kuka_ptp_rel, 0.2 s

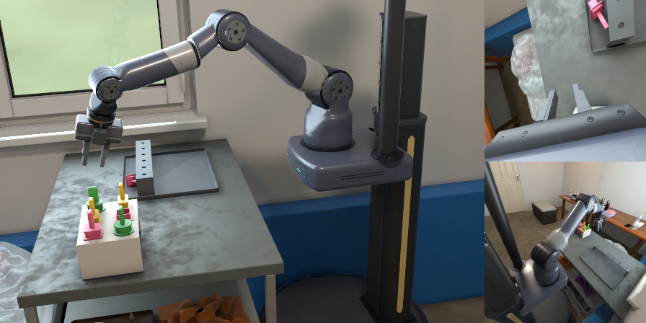R joints -14 62 38 -18 68 107, 735 106 166, 27 -23 -94, -96 -8 -25, 33. Torso joints 519. Base. Camera 619 1528 683, -18 -91 -36, -98 21 -4

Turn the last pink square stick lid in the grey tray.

PTP_REL {A1 4.56, A2 0.80, A3 -1.99, A4 4.81, A5 5.02, A6 8.06}
